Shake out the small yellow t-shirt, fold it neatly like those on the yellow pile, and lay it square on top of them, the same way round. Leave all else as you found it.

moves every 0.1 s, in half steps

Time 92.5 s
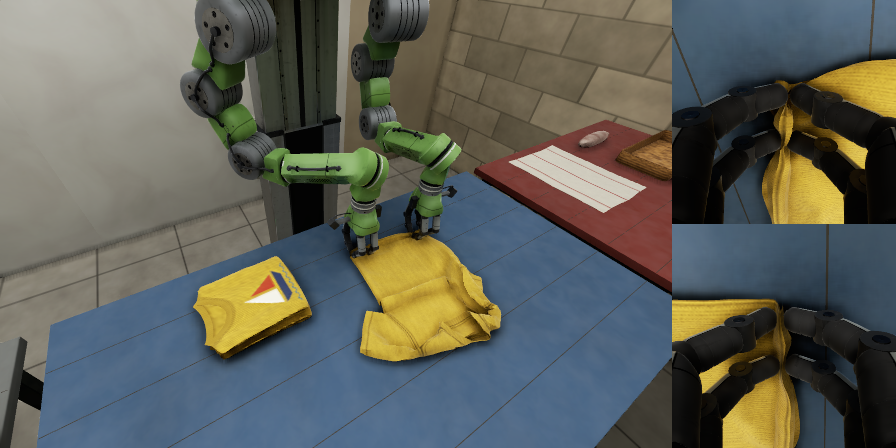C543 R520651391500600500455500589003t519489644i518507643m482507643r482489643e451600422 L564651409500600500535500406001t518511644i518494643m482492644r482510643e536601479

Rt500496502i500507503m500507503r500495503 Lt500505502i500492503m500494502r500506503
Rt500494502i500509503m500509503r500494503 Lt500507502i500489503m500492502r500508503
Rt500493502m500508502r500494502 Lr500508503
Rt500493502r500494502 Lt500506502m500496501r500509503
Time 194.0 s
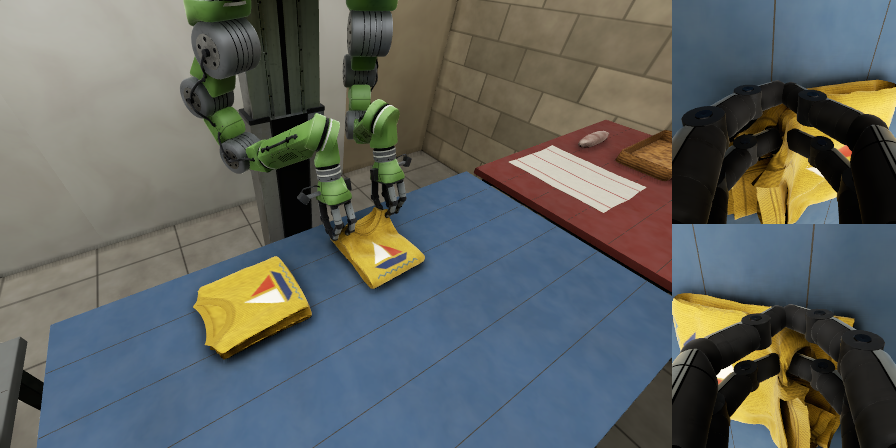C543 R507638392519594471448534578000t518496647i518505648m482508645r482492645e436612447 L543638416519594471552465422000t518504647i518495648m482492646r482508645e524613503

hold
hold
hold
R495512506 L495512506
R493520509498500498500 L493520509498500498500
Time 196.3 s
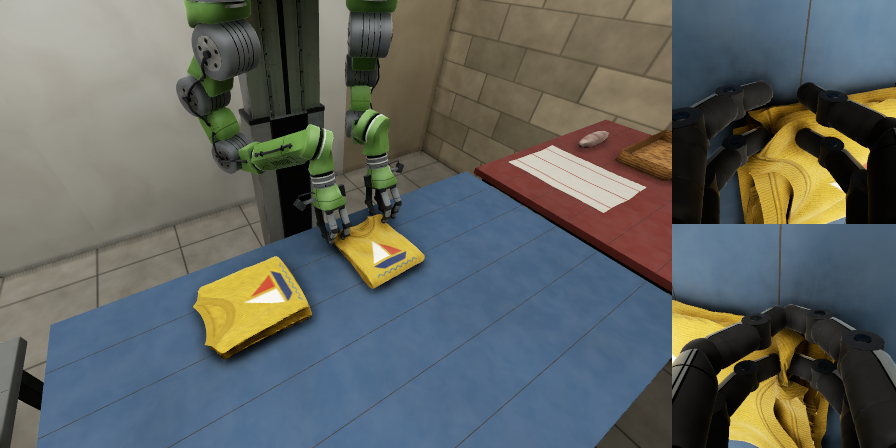C543 R504645396521593469448537577000t518496647i518505648m482508645r482492645e429614451 L541646420521593469551463423015t518516646i518484647m482483647r482517647e524616511

Li500494500
Li500495500
Lt500500501i500499500m500499500r500501500
Lt500502501i500498500m500498500r500502500
Lt500502500
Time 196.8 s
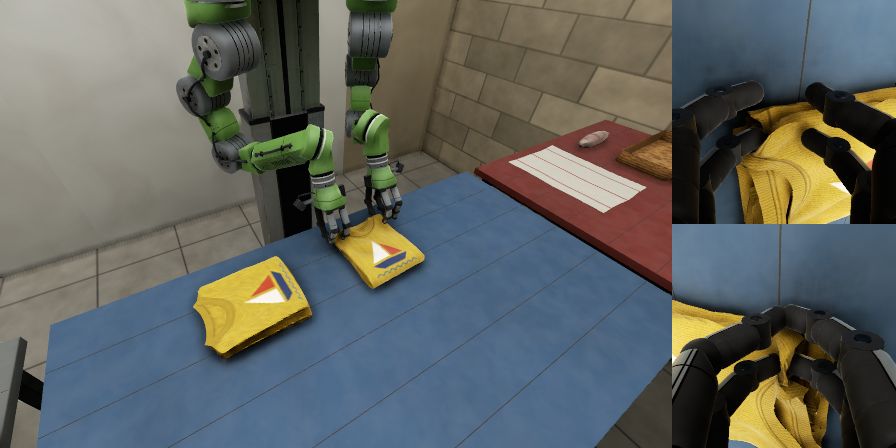C543 R504645396521593469448537577000t518496647i518505648m482508645r482492645e429614451 L541646420521593469551463423028t518522647i518478647m482478647r482522647e524616511

hold
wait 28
L500498500t500499499i500502499m500503499r500497499
L500496500t500494498i500509497m500510497r500490497
L500496502t500498500i500502500m500503500r500497500
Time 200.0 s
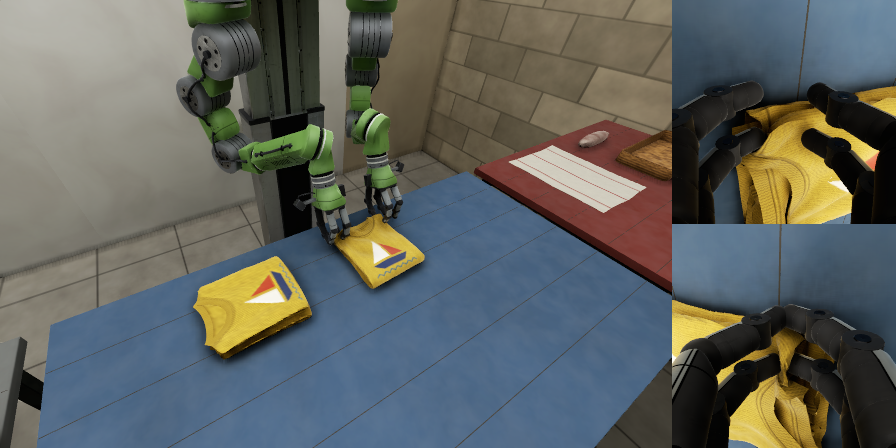C543 R504645396521593469448537577000t518496647i518505648m482508645r482492645e429614451 L541645420521593469551463423026t518521646i518480646m482481646r482519646e524616511

Lt500497501i500503501m500502501r500498501
L498500500t500501500i500500501m500501500r500500501
Lt500490497i500515495m500516494r500485494
Lt500498500i500502500m500502500r500498500
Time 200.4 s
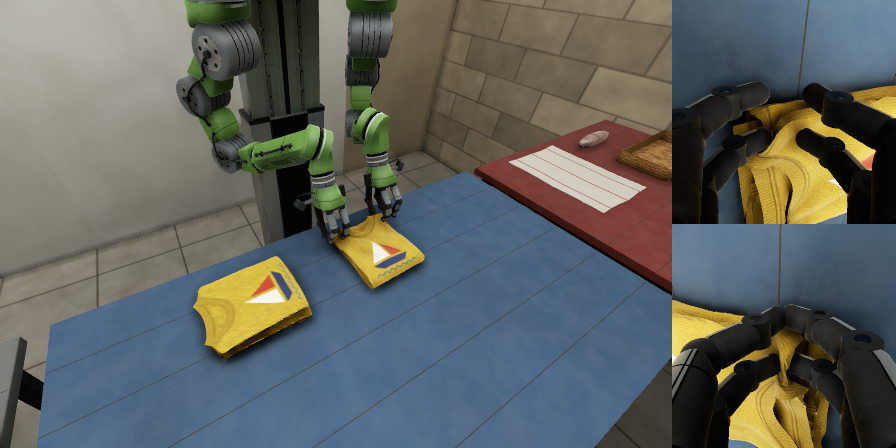C543 R504645396521593469448537577000t518496647i518505648m482508645r482492645e429614451 L541644420521593469551463423017t518518645i518485645m482487645r482514645e524616511

Lt500498501i500501501m500499501r500500501
Lt500500501i500500501m500500501r500500501
Lt500489496i500516493m500516493r500484493
Lt500499500i500501500m500500501r500499500
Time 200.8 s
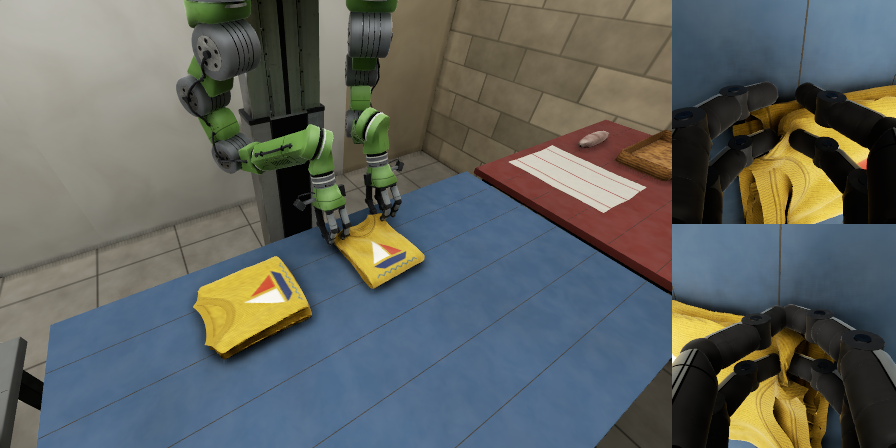C543 R504645396521593469448537577000t518496647i518505648m482508645r482492645e429614451 L541644420521593469551463423005t518512645i518491644m482491644r482509644e524616511

Lt500496499i500506498m500506498r500493498
Lt500503503i500493504m500495502r500505502
Lt500500501i500500501m500502500r500498500
Lt500494498i500508497m500511496r500489496
